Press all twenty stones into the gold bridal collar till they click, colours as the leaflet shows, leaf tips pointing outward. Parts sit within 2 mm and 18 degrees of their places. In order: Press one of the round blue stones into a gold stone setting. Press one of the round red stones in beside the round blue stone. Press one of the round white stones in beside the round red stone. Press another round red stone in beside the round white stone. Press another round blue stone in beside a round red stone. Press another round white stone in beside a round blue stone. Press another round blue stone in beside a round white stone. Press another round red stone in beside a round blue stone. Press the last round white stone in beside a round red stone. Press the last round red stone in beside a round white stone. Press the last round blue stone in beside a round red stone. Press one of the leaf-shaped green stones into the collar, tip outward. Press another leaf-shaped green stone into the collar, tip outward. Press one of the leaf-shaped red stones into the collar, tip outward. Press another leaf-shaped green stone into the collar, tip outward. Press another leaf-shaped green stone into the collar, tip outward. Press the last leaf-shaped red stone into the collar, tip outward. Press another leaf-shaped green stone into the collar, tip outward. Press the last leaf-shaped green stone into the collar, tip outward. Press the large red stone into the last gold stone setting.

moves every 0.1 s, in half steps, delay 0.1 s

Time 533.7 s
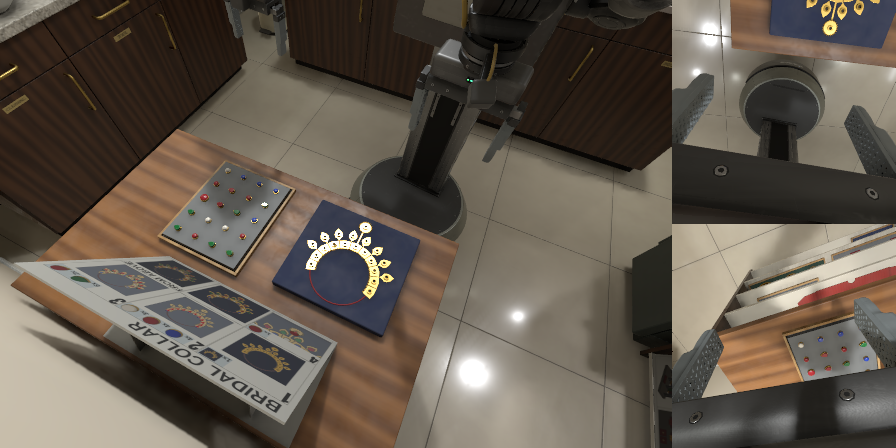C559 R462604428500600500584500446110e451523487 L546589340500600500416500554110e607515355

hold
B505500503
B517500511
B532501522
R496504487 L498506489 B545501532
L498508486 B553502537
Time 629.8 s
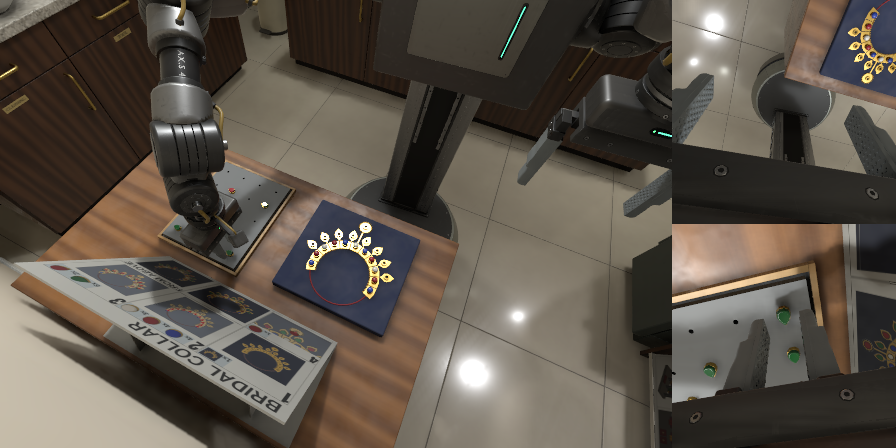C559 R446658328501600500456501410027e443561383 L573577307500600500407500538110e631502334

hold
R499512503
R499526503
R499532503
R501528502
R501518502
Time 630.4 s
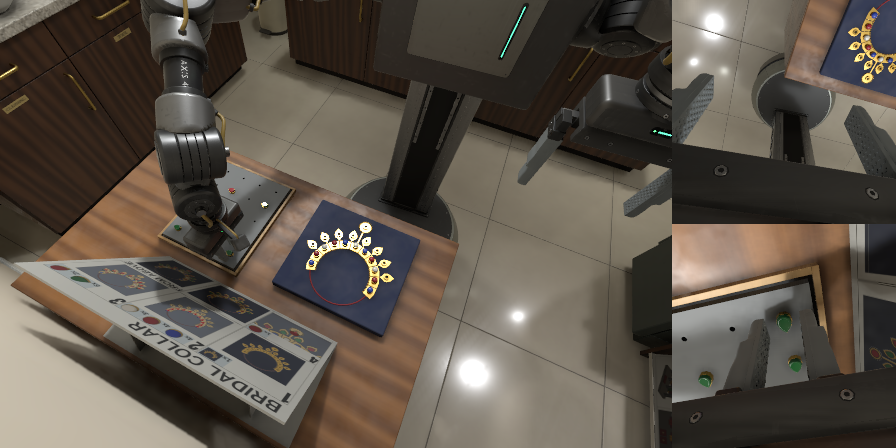C559 R446663329501600500455500410027e443563383 L573577307500600500407500538110e631502334

R500510500
hold
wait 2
R501500502500500500473
hold
hold
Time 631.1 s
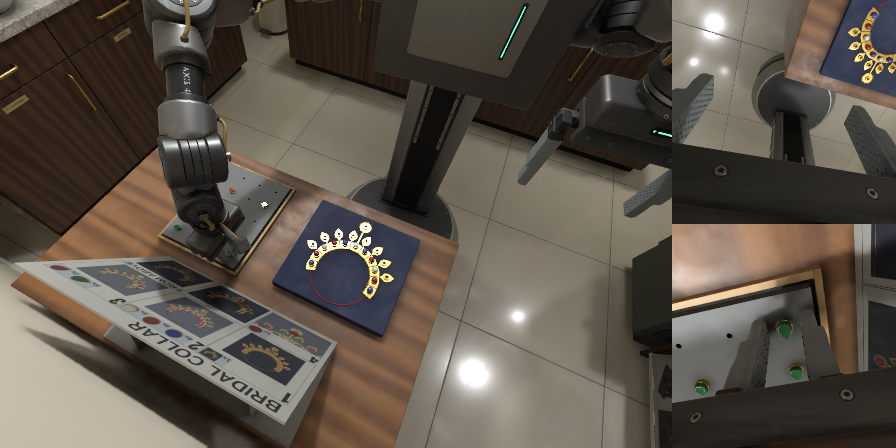C559 R446665329501600500455500410027e443565383 L573577307500600500407500538110e631502334

hold
hold
hold
R500494500
R500484500
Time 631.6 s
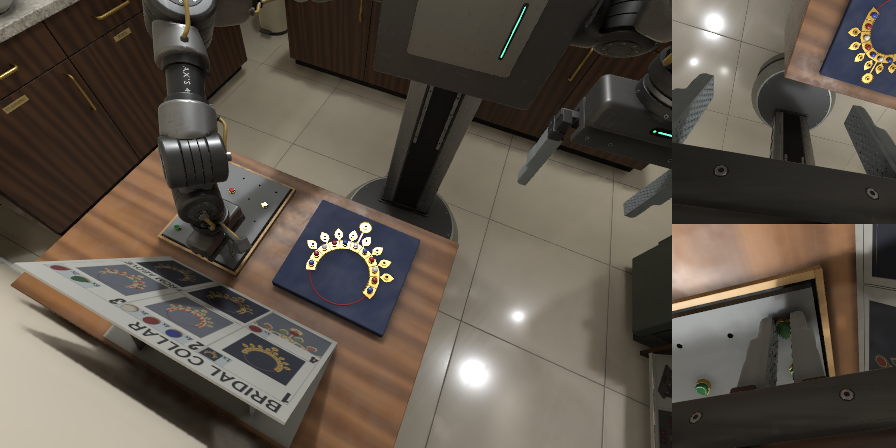C559 R446665329501600500455500410012e443565383 L573577307500600500407500538110e631502334

R507466500
R518446503500506500500
R544438506500512500500
R576446509501518502500
R599464511501520502500
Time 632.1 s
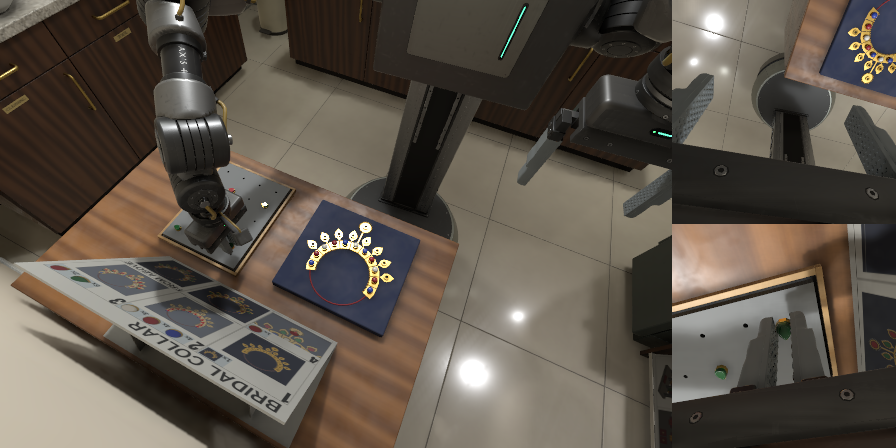C559 R450655329501600500452500412012e443559385 L573577307500600500407500538110e631502334

R611480511500524500500
R613494514502526499500
R613504514502524499500
R607510513500522500500
R592518511500518500500
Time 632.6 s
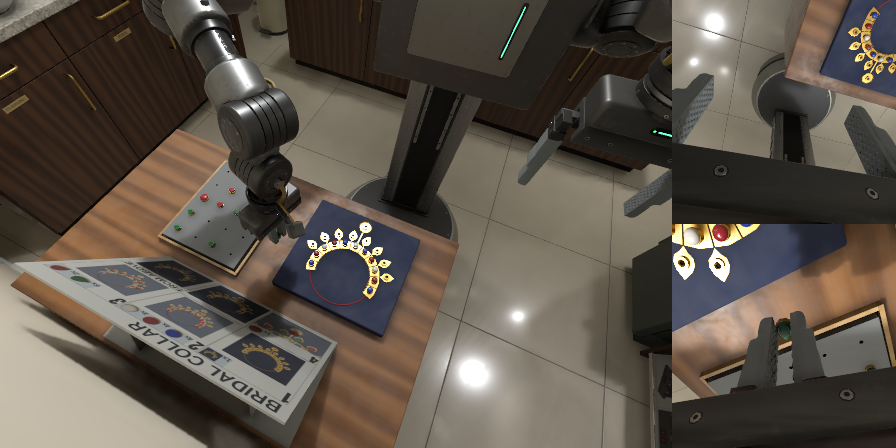C559 R477651332500600500435500424012e448557380 L573577307500600500407500538110e631502334

R569522509499512498500e528516473
R541524505499508498500e518510484
R517518504e507508493
hold
hold
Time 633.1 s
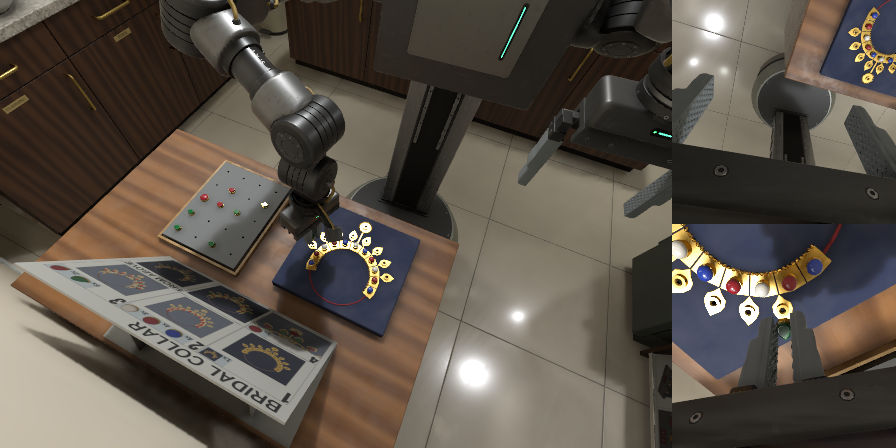C559 R492656334500600500428500431012e454560374 L574577307500600500407500538110e631502334

R500500500
hold
R500502500
R500514500
R500524500
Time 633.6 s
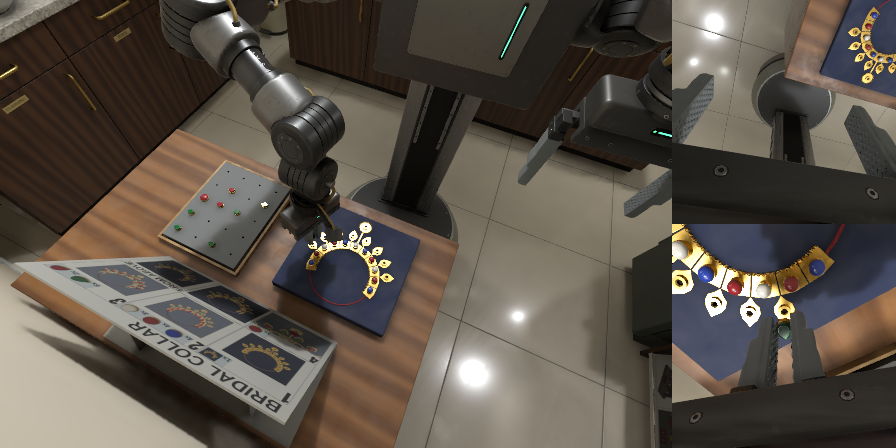C559 R492656334500600500428500431012e454561374 L573577307500600500407500538110e631502334

R499526498
R499522498
R500520500
R501518502
R500518500
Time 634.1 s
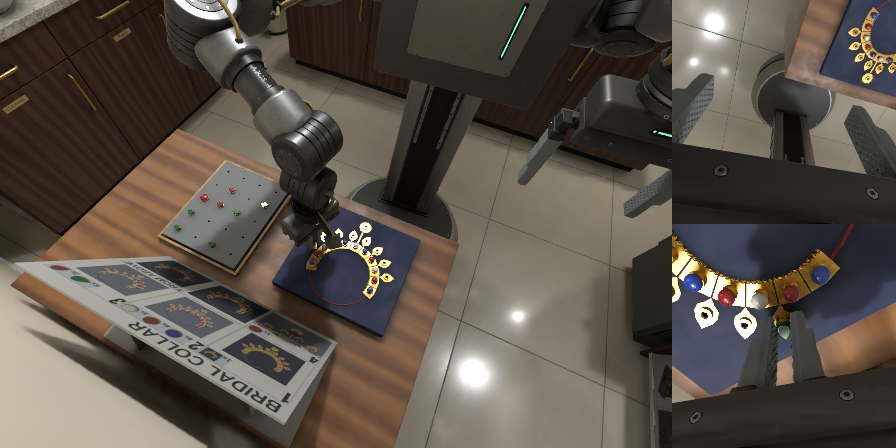C559 R492662334500600500428500431012e454565373 L573577307500600500407500538110e631502334

R499518498
R500518500
R499514498
R499506498
R499498498
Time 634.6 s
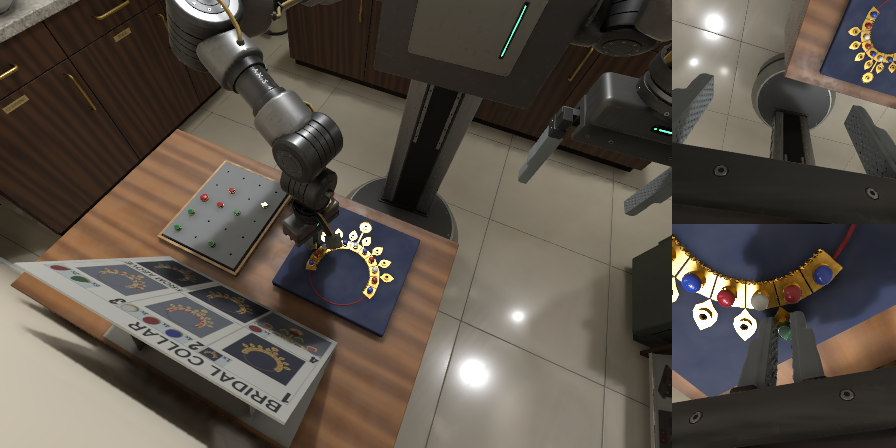C559 R492663334500600500428500431012e454566373 L574577307500600500407500538110e631502334

R499496498
hold
hold
R501494497500500500510
R501494497500500500508
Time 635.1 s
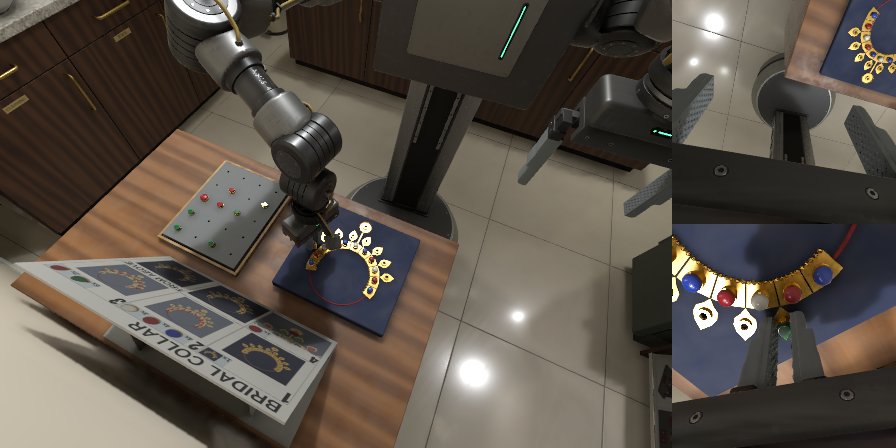C559 R492663334500600500428500431012e454566373 L573577307500600500407500538110e631502334

hold
R500496500
R501498502
R500490500
R497476502
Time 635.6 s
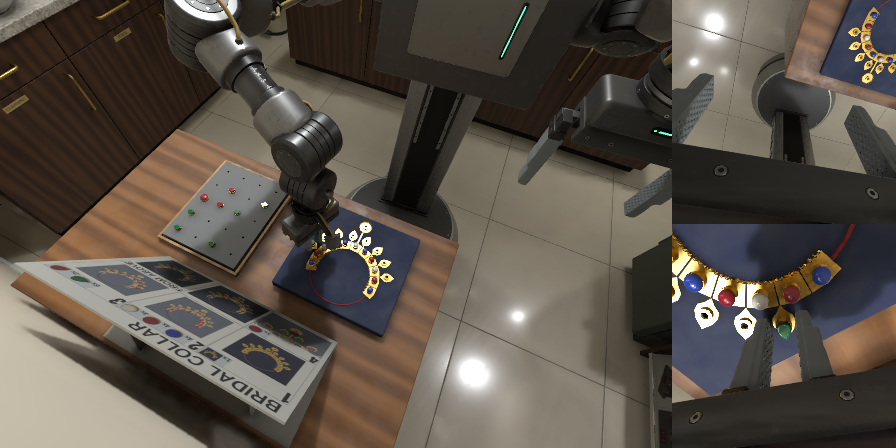C559 R492662334500600500428500431020e454565373 L573577307500600500407500538110e631502334

R482464516500494500500
R463458535500488500506
R439466557500480500500
R422480571500474500500
R412494579500470500500
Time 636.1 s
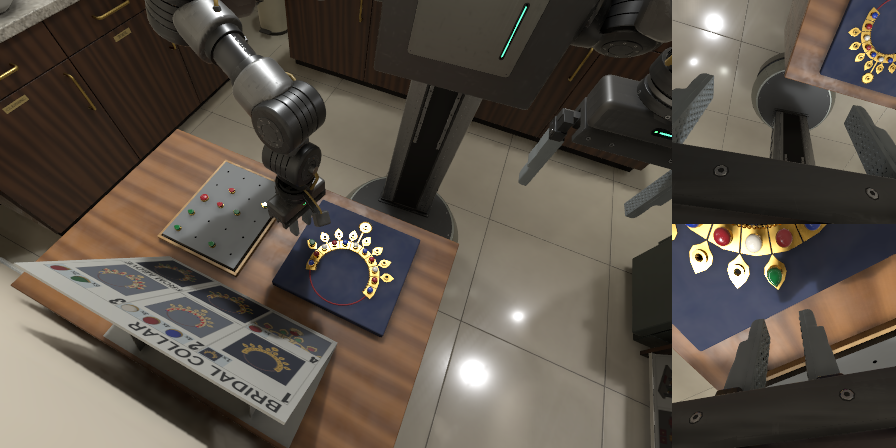C559 R483654342500600500435500424026e447559380 L574577307500600500407500538110e631502334

R414502578500470500500
R424510571500474500500e444498580
R436516559501478502500
R457520541503486501500
R476522522503492501500
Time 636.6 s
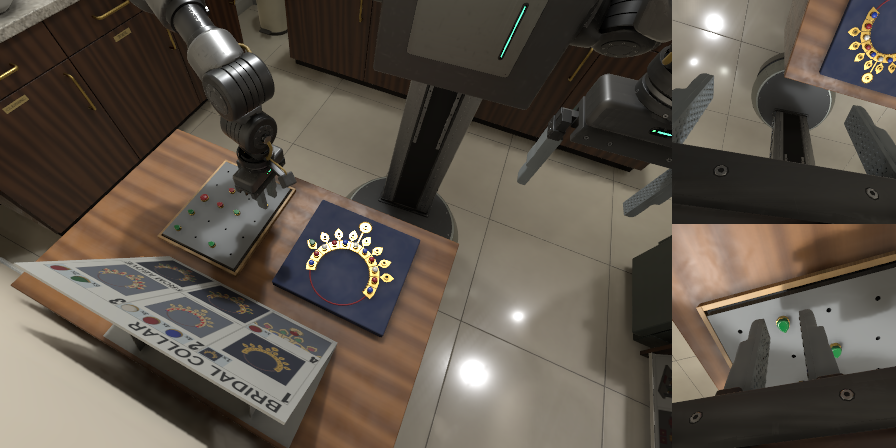C559 R464655359500600499454499411026e431558400 L573577307500600500407500538110e631502334

R491514508
hold
hold
hold
R502514499
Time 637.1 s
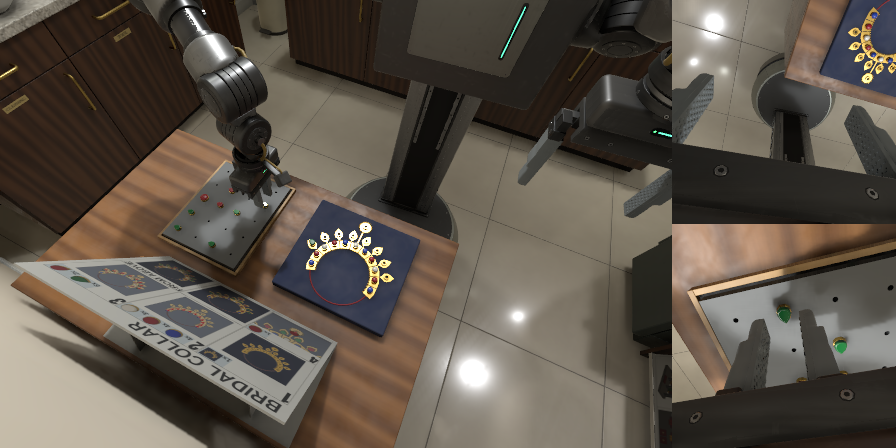C559 R462658361500600500456500410026e429560403 L573577307500600500407500538110e631502334

R503526501
R501532502
R500528500
R500520500
hold
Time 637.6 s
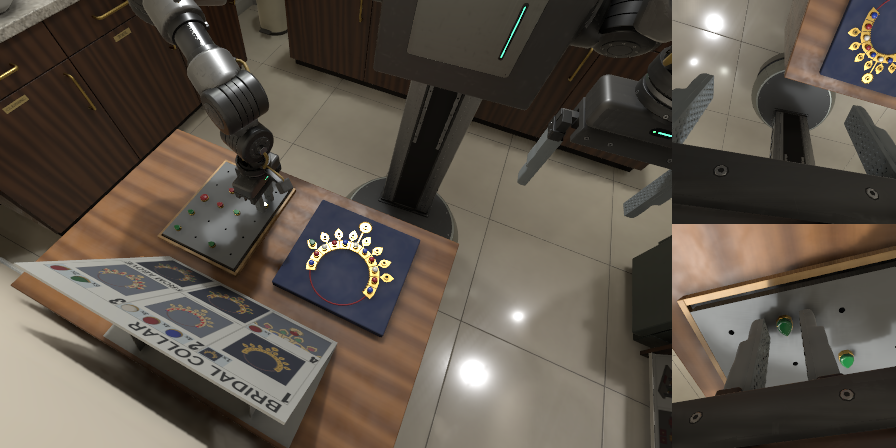C559 R463664361500600501456500410026e430564402 L573577307500600500407500538110e631502334

R500502500
hold
R500502500499500498474
hold
hold
hold
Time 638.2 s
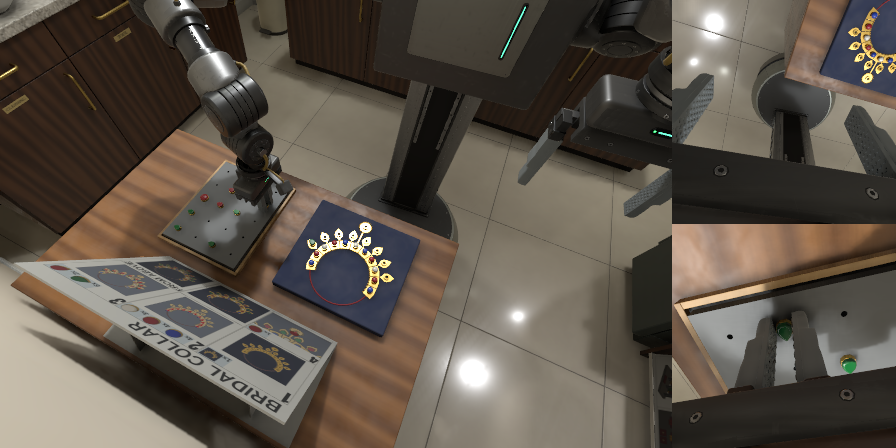C559 R463665361501600500456500410013e429565402 L573577307500600500407500538110e631502334

R500494500
R500484500
R503468498500504500500
R513450494500512500500
R530442484501520502500
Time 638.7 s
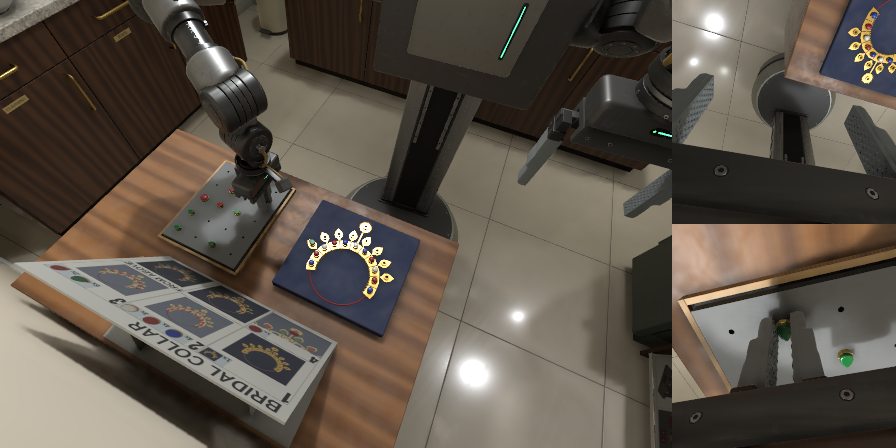C559 R463662361501600500455500411012e429563402 L573577307500600500407500538110e631502334

R549448469501528502500
R564464460501534502500e541474441
R569480456500538500500e544484439
R569490459500538500500e545494441
R567498460499538498500e546500445
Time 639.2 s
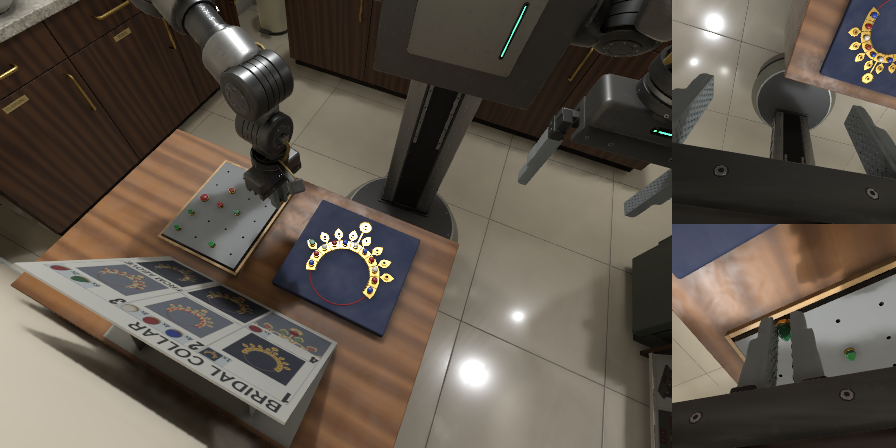C559 R475651353500600500435500424012e437556393 L573577307500600500407500538110e631502334

R567500460499538498500e549506443
R568504457500536500500
R569510456500534500500
R564518460498530501500
R550520471497522499500
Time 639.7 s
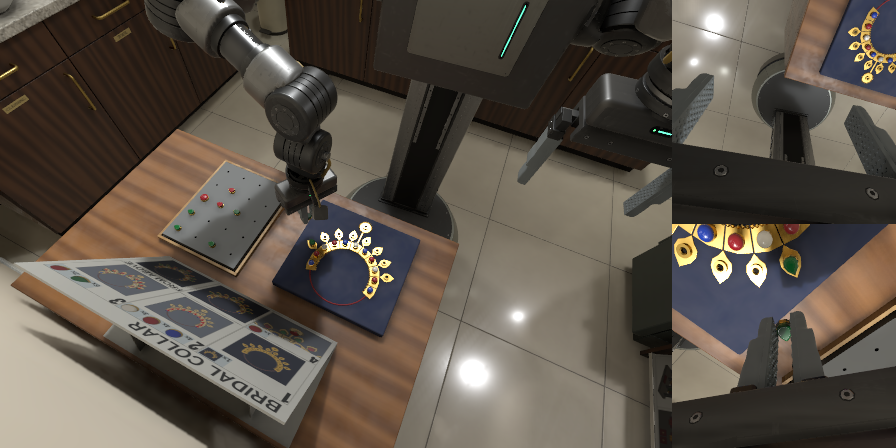C559 R491652343500600501414500449012e449558378 L573577307500600500407500538110e631502334

R530520484499514498500
R512516493500508500500
hold
R500502500
hold
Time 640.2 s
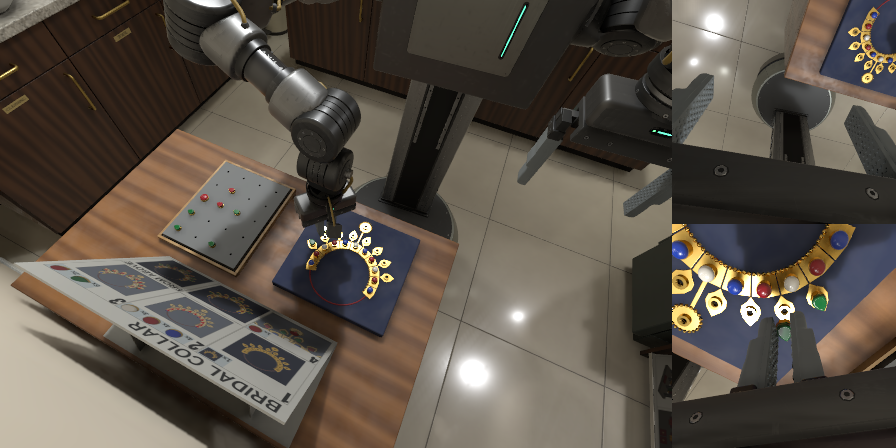C559 R499656339500600500409500460012e455562372 L573577307500600500407500538110e631502334

hold
R500512500
R502524499
R502528499
R500522500
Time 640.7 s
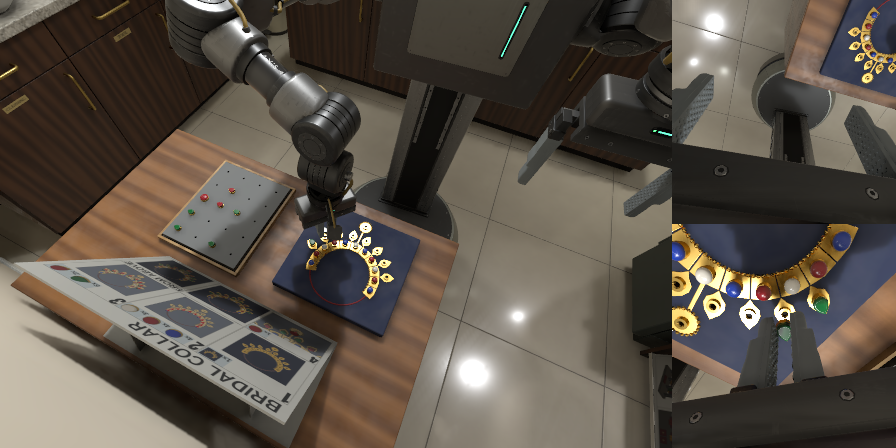C559 R499658339500600500409500459012e456564372 L573577307500600500407500538110e631502334

R500520500
R500518500
R500518500
R502516499
hold
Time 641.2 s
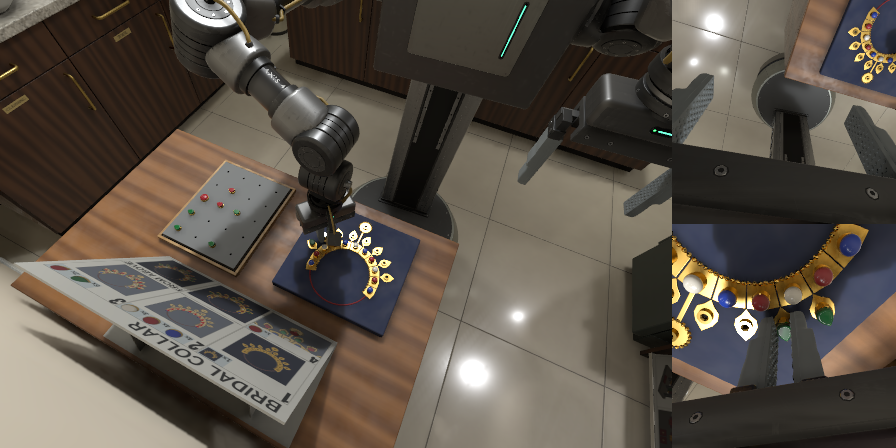C559 R499662339500600500409500459012e456567372 L573577307500600500407500538110e631502334

hold
R502504499
R502496499
R502494499
hold
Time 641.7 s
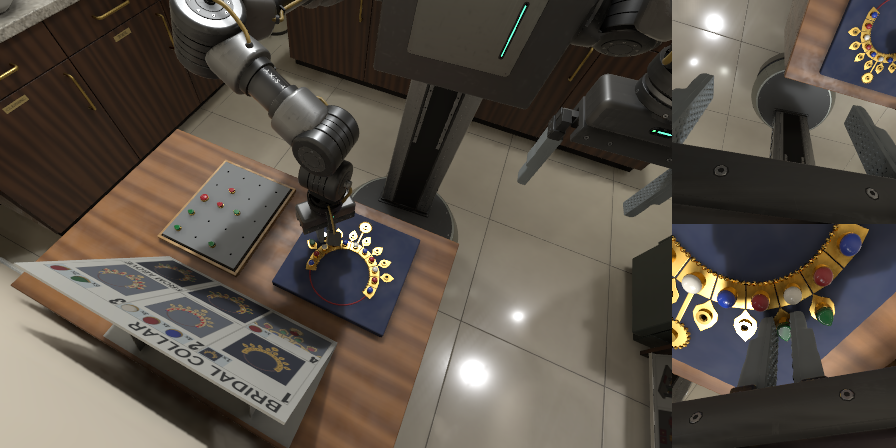C559 R499663339500600500409500459012e456567372 L573577307500600500407500538110e631502334

hold
hold
hold
R502494499500500500510
R502494499500500500508
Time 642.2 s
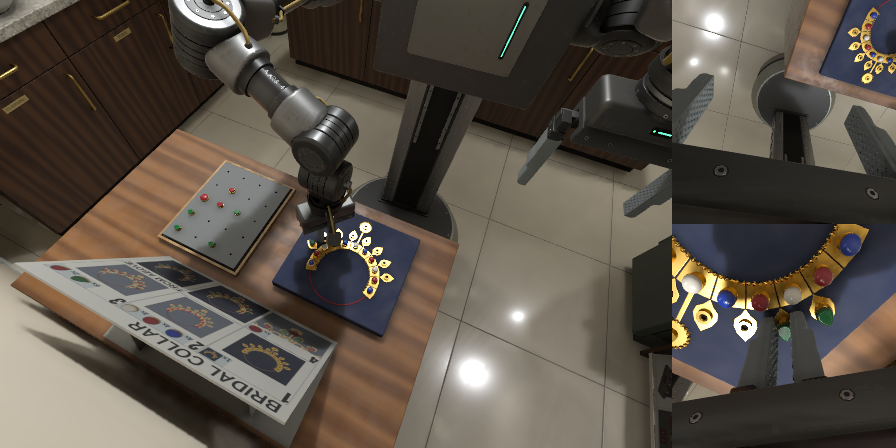C559 R499663339500600500409500459012e456567372 L573577307500600500407500538110e631502334

hold
hold
R498496501
R498486501
R492472505500496500500
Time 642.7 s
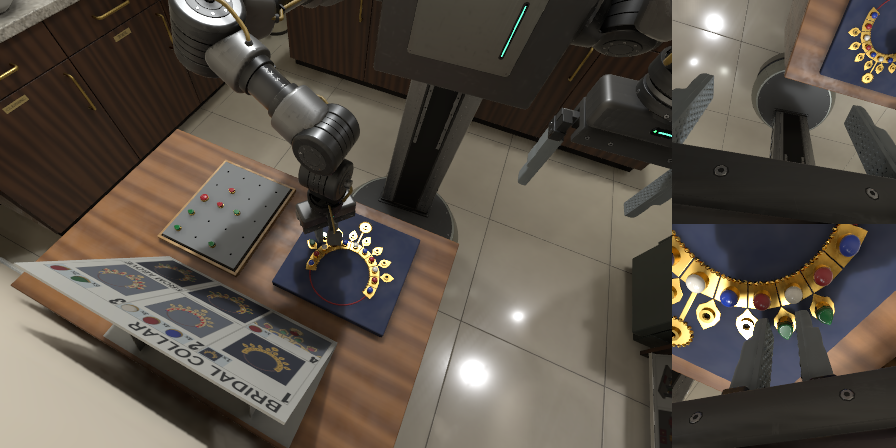C559 R499661338500600500409500459020e456566372 L573577307500600500407500538110e631502334

R478460514500492500503
R455458526500486500505e458462538
R430466539500478500500e442466555
R412478551500472500503e431472571
R406488554502468499500
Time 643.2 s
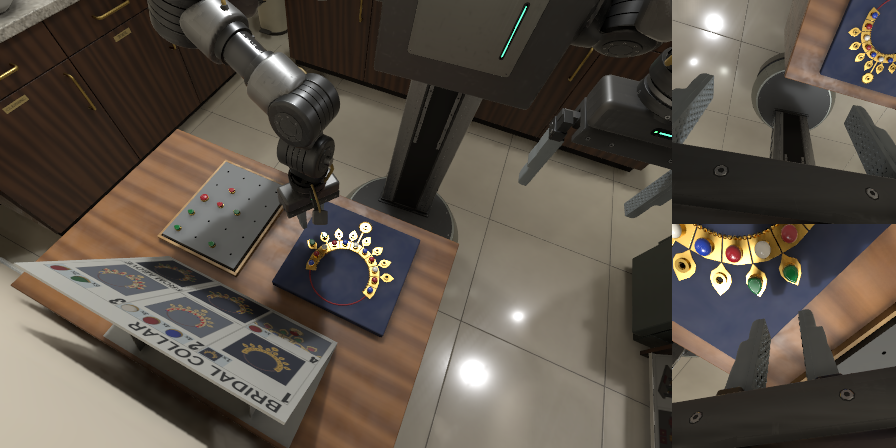C559 R488653344500600500414500449027e448559379 L574577307500600500407500538110e631502334

R406494554502466499500
R405496552500464500500
R406500554500464500500
R405502555500464500500
R405506555501466502500e457498582
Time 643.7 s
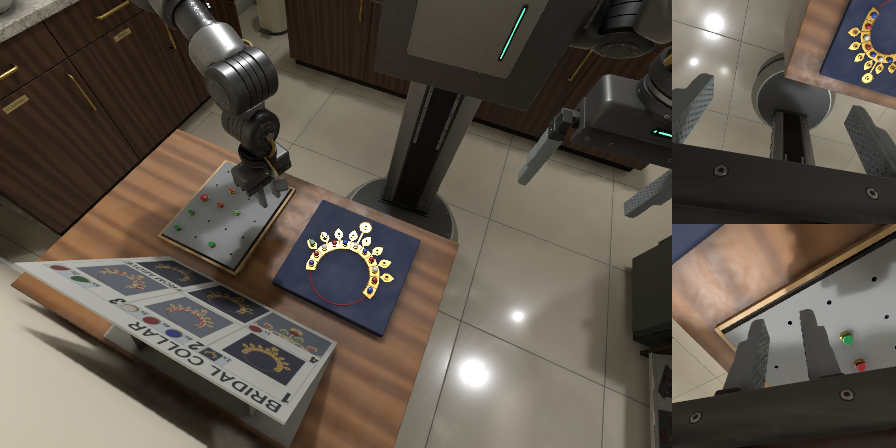C559 R465652358500600500433500426027e432557399 L573577307500600500407500538110e631502334

R406510554501468502500
R415514549500472500500
R425520542500478500500
R445522530500484500500
R467522519501490502500
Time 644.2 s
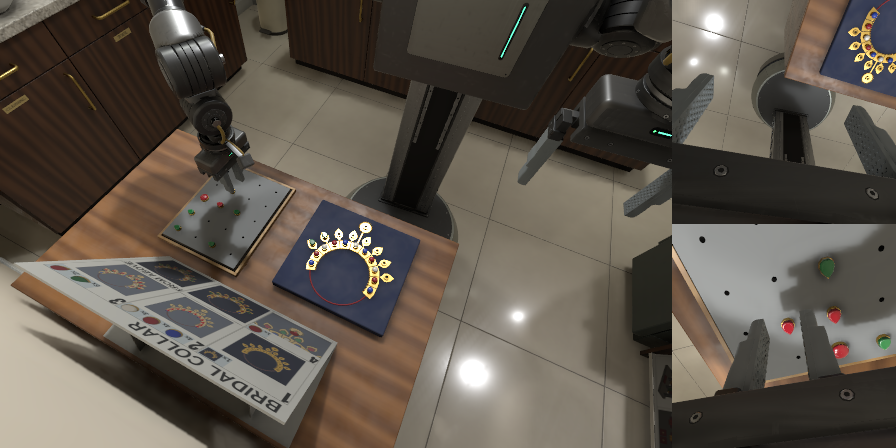C559 R444655370500600500453500412027e423559419 L573577307500600500407500538110e631502334

R486516509
R497508502500498500500
hold
hold
hold
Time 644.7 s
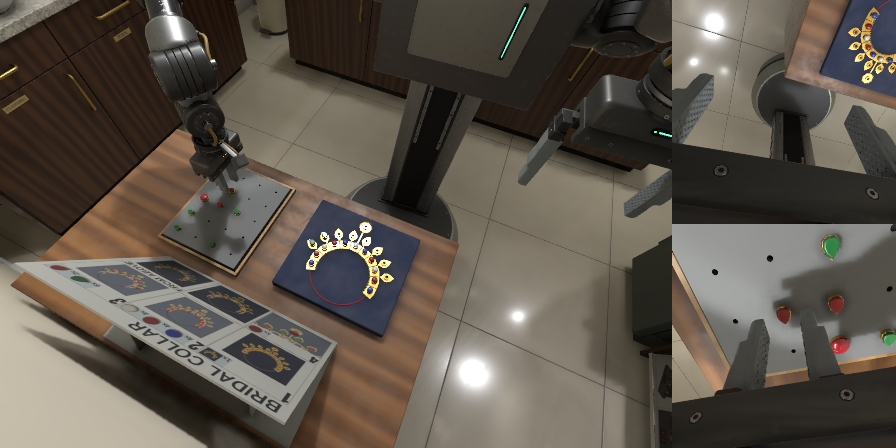C559 R441658371500600500456500410027e422561422 L573577307500600500407500538110e631502334

R501514502
R503526501
R501532502
R501526502
R501518502
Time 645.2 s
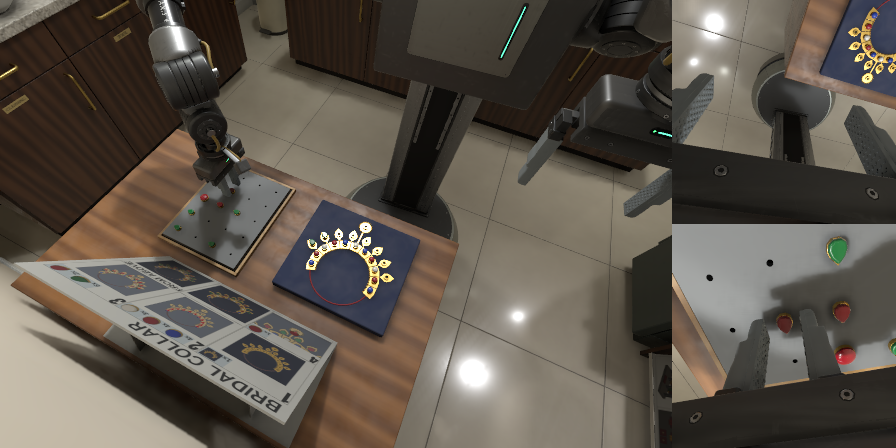C559 R441663372500600500456500410027e422563421 L573577307500600500407500538110e631502334

R500510500
R500504500
hold
hold
R500500500500500500473
hold
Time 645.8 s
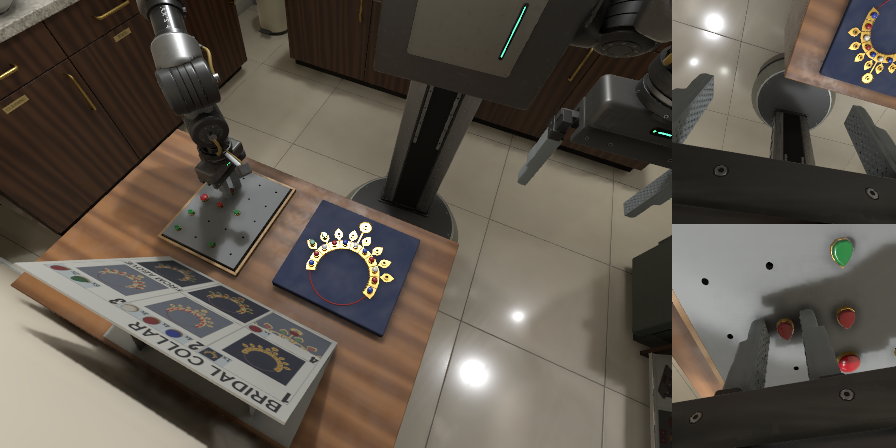C559 R441665372500600500456500410027e422565421 L573577307500600500407500538110e631502334

hold
hold
R500492500
R500482500
R510464496500504500500
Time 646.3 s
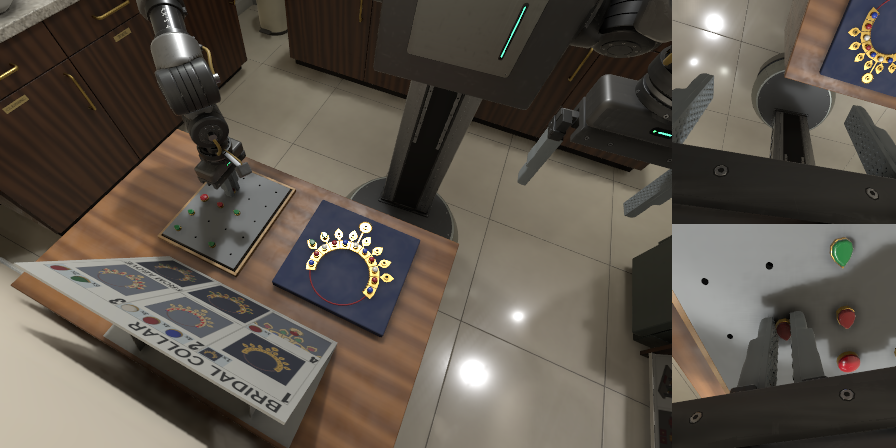C559 R441664372500600500456500410012e422565421 L573577307500600500407500538110e631502334

R524446490500514500500
R546440478501524502500
R573448466501532502500
R589464458500538500500
R591480457500540500500
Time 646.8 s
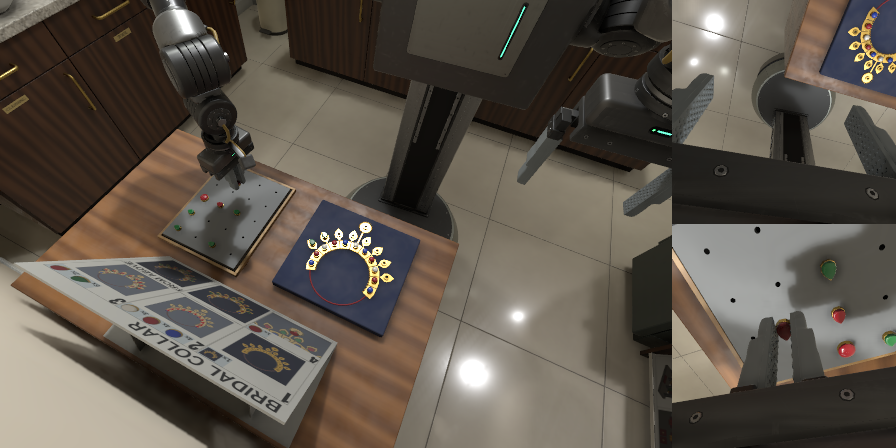C559 R449653368500600500443500418012e424559416 L573577307500600500407500538110e631502334

R588490459502540499500
R584494461502540499500
R582496461499540498500e542494431
R582498461497542499500
R584500461500542500500
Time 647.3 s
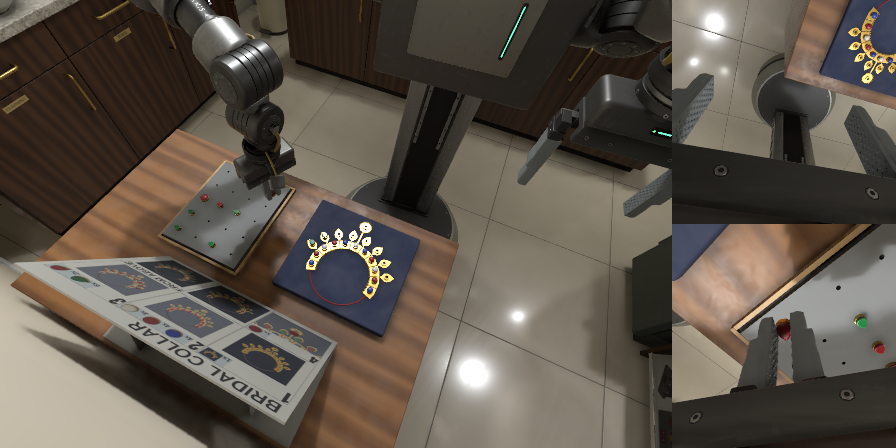C559 R471650357500600500419500442012e433557398 L573577307500600500407500538110e631502334

R586502460500542500500e560490427
R588504459500540500500e569482426
R593506456498540501500e572492426
R591512457500538500500e571510432
R586520460499534498500
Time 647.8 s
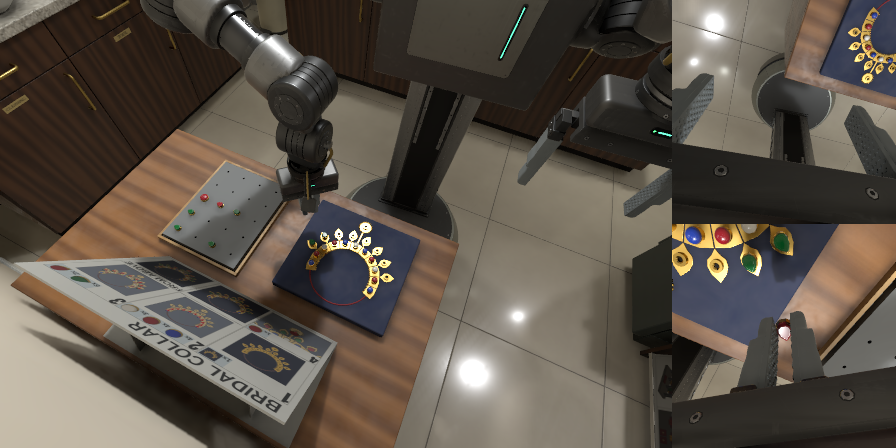C559 R492650347500600500404500474012e448555379 L573577307500600500407500538110e631502334

R564524470499524498500
R539524483499514498500
R519518493500508500500
hold
hold
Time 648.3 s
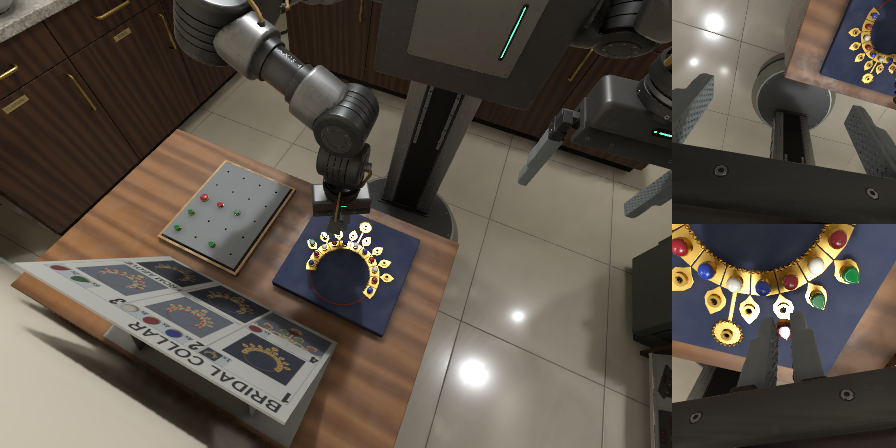C559 R507656341500600500400500493012e460560369 L573577307500600500407500538110e631502334

hold
R496512498
R496524498
R497530499
R500524500
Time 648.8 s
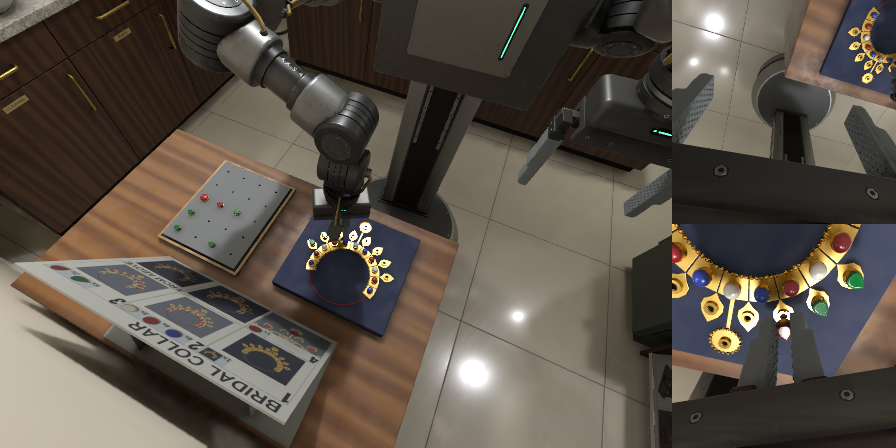C559 R506659340500600500400500493012e460562369 L573577307500600500407500538110e631502334

R500520500
R500516500
R498516501
R499518498
R497518499
